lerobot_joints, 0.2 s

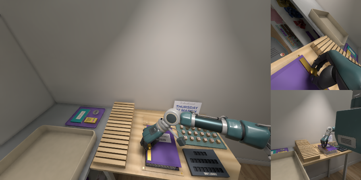R joints 84 57 -101 117 110 -53 -55, 391 -81 74, 0 -1 -100, -23 97 -1, 17, tips 14 31 124, 24 64 126, 6 62 125, -9 40 59, -21 39 54. Torso joints 646. Base. Camera 142 -4 608, 84 0 -55, 0 -100 0
{"j1.pos": 84.2, "j2.pos": 56.8, "j3.pos": -100.6, "j4.pos": 116.8, "j5.pos": 109.8, "j6.pos": -53.1, "j7.pos": -55.0, "grip.pos": 17, "thumb_x.pos": 14.1, "thumb_y.pos": 31.2, "thumb_z.pos": 123.6, "index_x.pos": 23.8, "index_y.pos": 63.6, "index_z.pos": 125.6, "middle_x.pos": 5.6, "middle_y.pos": 62.1, "middle_z.pos": 124.5, "ring_x.pos": -9.4, "ring_y.pos": 39.6, "ring_z.pos": 59.4, "little_x.pos": -20.7, "little_y.pos": 39.4, "little_z.pos": 54.0, "t1.pos": 646.5, "forward.pos": 0.0, "left.pos": 0.0, "turn_left.pos": 0.0}

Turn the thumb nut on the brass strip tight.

{"j1.pos": 86.7, "j2.pos": 61.8, "j3.pos": -105.2, "j4.pos": 125.1, "j5.pos": 92.5, "j6.pos": -41.3, "j7.pos": -24.8, "grip.pos": 2, "thumb_x.pos": 18.0, "thumb_y.pos": 49.2, "thumb_z.pos": 117.6, "index_x.pos": 21.8, "index_y.pos": 52.3, "index_z.pos": 122.1, "middle_x.pos": 5.4, "middle_y.pos": 54.7, "middle_z.pos": 121.0, "ring_x.pos": -9.5, "ring_y.pos": 39.7, "ring_z.pos": 58.0, "little_x.pos": -20.5, "little_y.pos": 39.3, "little_z.pos": 53.3, "t1.pos": 645.7, "forward.pos": 0.0, "left.pos": 0.0, "turn_left.pos": 0.0}
